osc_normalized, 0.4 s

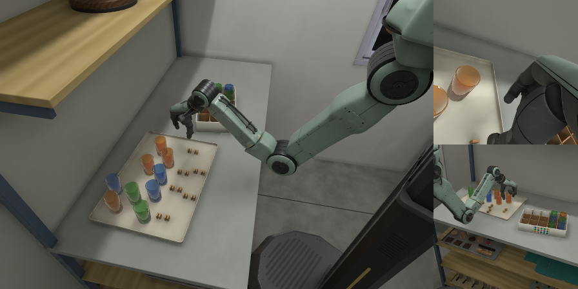R 657 182 117, 1 -1 -100, 100 -5 1, 37, tips 19 18 149, 20 94 150, 8 53 89, -13 49 79. Base. Camera -2 673 817, 50 -52 -69, -72 -70 1

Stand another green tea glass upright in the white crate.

[-0.134, 0.570, -0.002, 0.003, -0.014, -0.003, 0.37, 0.000, 0.000, 0.000, 0.000, 0.000, 0.000, 0.000, 0.000, 0.000, 0.000, 0.000, 0.000, 0.000, 0.000, 0.000]
